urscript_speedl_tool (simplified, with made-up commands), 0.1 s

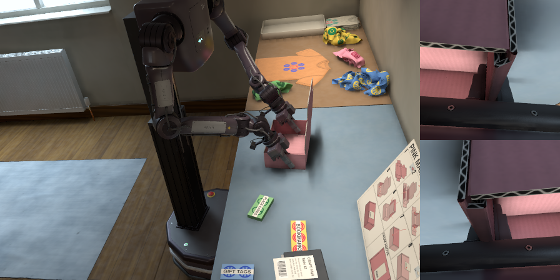R 168 997 1230, 51 85 -15, 29 0 96, 9. L 234 989 1461, 53 83 -15, 28 0 96, 10. Base. Camera 1022, -9 56 82, 99 16 0

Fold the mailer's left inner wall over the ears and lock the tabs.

right: speedl(in_tool([0.000, 0.000, 0.000, 0.00, 0.00, 0.00]), a=5)
right: rq_move(240)
left: speedl(in_tool([0.030, -0.001, 0.033, 0.00, 0.00, 0.00]), a=5)
left: rq_move(239)
set_base([0.000, 0.000, 0.00])
